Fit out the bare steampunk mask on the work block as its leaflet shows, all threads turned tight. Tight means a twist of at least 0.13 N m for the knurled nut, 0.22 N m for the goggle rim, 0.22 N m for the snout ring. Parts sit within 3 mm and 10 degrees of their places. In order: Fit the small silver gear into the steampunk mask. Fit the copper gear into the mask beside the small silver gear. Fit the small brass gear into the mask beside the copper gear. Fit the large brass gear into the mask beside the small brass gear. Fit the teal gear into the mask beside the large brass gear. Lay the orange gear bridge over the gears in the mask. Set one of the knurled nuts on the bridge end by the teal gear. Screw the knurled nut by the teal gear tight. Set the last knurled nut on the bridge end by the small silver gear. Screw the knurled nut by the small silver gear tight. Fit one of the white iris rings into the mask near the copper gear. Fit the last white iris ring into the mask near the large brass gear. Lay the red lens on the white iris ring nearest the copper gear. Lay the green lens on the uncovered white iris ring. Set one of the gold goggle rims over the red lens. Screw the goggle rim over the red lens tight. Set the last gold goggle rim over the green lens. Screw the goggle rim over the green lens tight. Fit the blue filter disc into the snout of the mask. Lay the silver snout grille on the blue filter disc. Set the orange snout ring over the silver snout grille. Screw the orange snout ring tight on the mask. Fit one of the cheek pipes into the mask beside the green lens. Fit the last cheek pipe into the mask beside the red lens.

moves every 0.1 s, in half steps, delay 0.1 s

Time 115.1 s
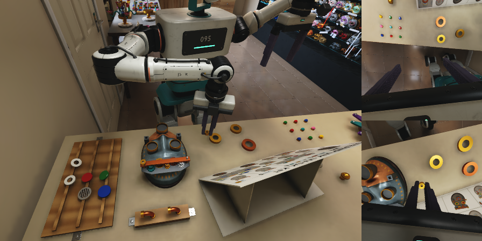C545 R528623356500600500600500499017e453557359 L602577416500600500407500462128e640522480

R447476425500410500500
R449482428498416500500
R459488444498438500500e474496506
R468494457500460502500
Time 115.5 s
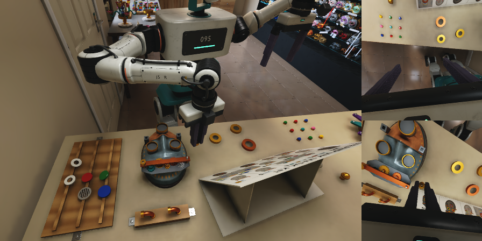C545 R517618341501600500583499555017e445557361 L602577416500600500407500462128e640522480

R474500462498474500500
R477508466498482500500
R482518474500490500500
R486524481500496500500
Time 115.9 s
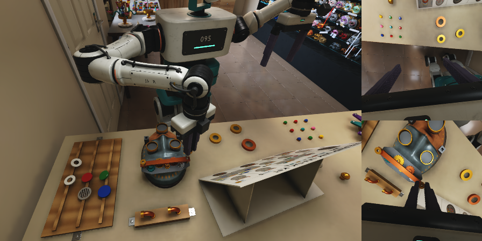C545 R512620333500600500574500567017e443558361 L602577416500600500407500462128e640522479

R493518491498498500500
hold
hold
hold
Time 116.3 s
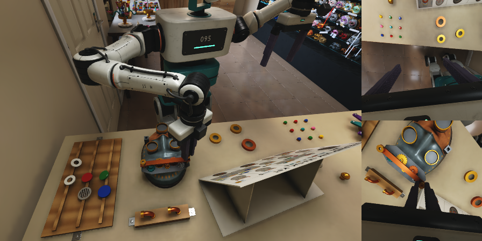C545 R511622332500600499573500568017e442560361 L602577416500600500407500462128e640522479

hold
R500502500
R502504500
R500506500
R500508500
R500508500
